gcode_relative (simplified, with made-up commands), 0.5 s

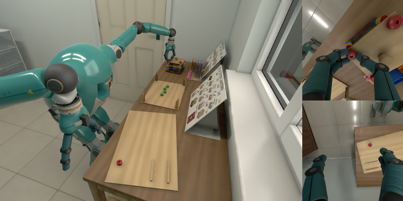R 365 -472 251, 0 0 -100, 0 100 0, 126, tips 0 -75 146, 12 74 147, -12 74 147. L 385 710 121, 1 0 -100, 75 66 1, 14, tips 0 16 145, 12 -17 147, -12 -13 145. Base. Camera 667 -732 666, -24 78 -57, 95 31 3

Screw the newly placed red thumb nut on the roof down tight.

T2 G91 G1 X-0.2 Y0.4 Z0.4 A-0.3 B-0.4 C-2.6 S0.5
T2 M100 (thumb) 0.0 -1.9 -1.0
T2 M100 (index) 0.0 1.1 -0.8
T2 M100 (middle) 0.0 -0.8 0.2
